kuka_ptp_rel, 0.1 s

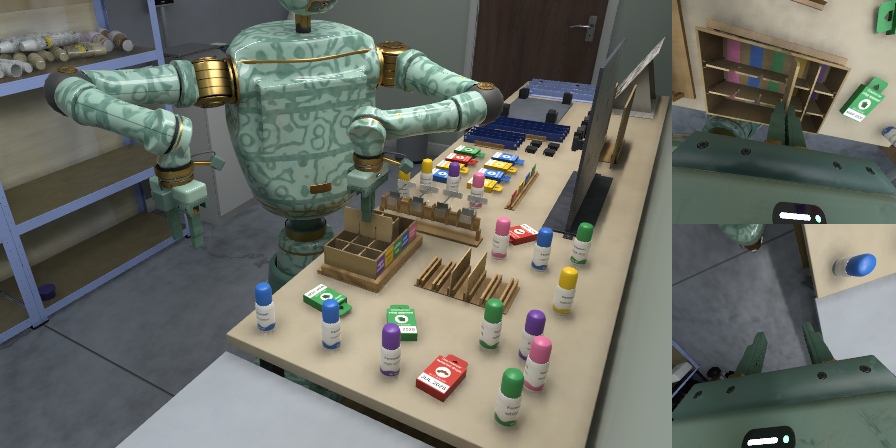R joints 121 72 -119 114 -115 99 -111, 410 -369 186, 0 1 -100, 86 52 0, 51. L joints 89 21 -93 115 115 -106 -15, 366 37 129, 0 0 -100, 61 -79 0, 2. Torso joints 354. Base. Camera 1355 -420 697, -82 31 -48, 36 93 -2

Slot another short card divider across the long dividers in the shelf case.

L: PTP_REL {A1 -0.93, A2 -0.05, A3 -0.31, A4 -0.36, A5 -1.22, A6 0.36, A7 -0.39}
L: GRIP(0.0)
